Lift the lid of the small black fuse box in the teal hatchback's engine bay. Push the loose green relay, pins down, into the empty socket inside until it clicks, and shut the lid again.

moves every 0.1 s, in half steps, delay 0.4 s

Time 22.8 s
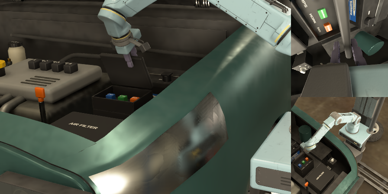C519 R482611638524587543543451576026e532531577

R480558467528500484500
R484558472524500487500
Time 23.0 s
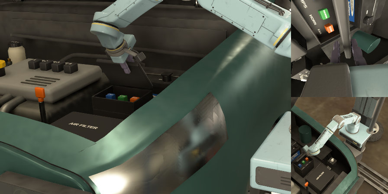C519 R480614635528581551540442571028e527535570

R491554480515500490500
R494548487508500495500
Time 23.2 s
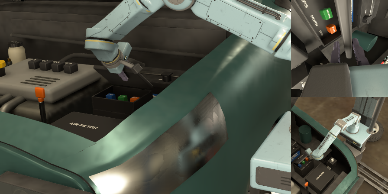C519 R477621630535571561535429562031e521541563

R497536493504500498500
R498530496
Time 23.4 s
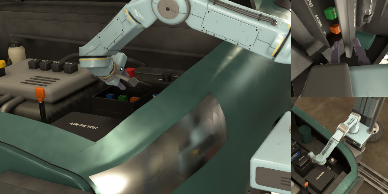C519 R476626628537565566532424557031e516548558

R498526499
R500516500
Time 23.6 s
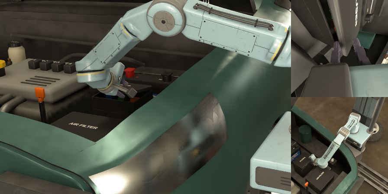C519 R475631626538562568531422554031e513553557

R500510500
hold
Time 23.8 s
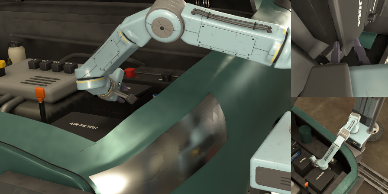C519 R475635626539562568530421554031e512556556

hold
R493492484497500501515
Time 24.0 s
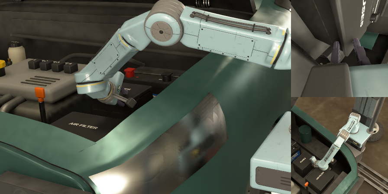C519 R475636626539561569530421554032e512558556

R485476466497500501524
R490444454496500502500
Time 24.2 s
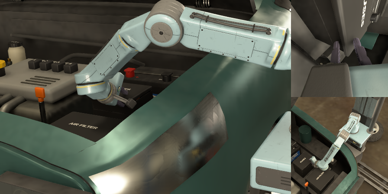C519 R475636626539561569530421553032e512558556

R502420454493500503522
R509406457491500504500
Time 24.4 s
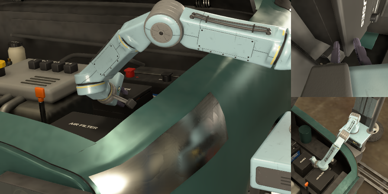C519 R474636625539562569530421554032e512558556

R512404456490500506507
R513408459492500505500
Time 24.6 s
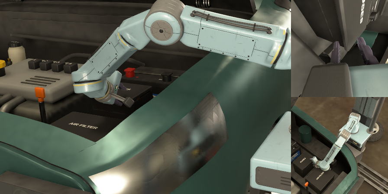C519 R473628619538563568531422555061e513553553

R513416463492500505503
R507436472493500503500
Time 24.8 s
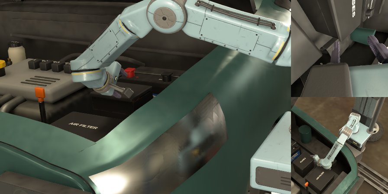C519 R474618614537566565532425558065e516543550

R507458484e521468501
R502480492498500499500e511486504
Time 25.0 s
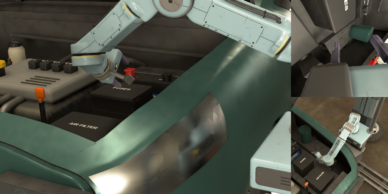C519 R475610611535568564534427559070e520534547

Re503496502
hold
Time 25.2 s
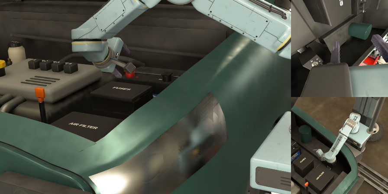C519 R476602607534570562535429561072e524528545

hold
hold
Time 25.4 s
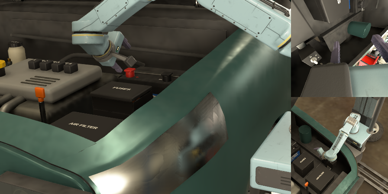C519 R477600606534570562534429562072e525526546

hold
hold
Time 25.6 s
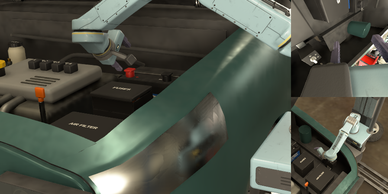C519 R477600606535571562534429562072e525526546

hold
hold
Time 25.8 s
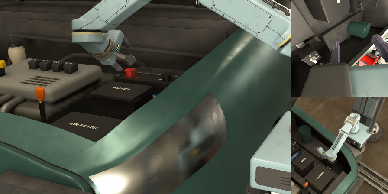C519 R477600606535571562534429562072e525526546

hold
hold
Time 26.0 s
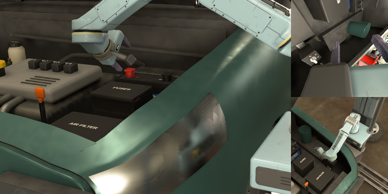C519 R477600606535571562534429562072e525526546

hold
hold
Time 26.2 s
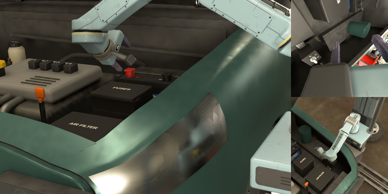C519 R477600606535571562534429562072e525526546

hold
hold
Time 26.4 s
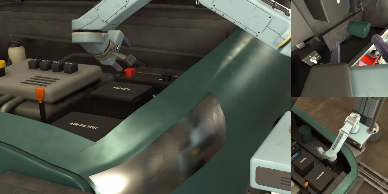C519 R477600606535571562534429562072e525526546

done
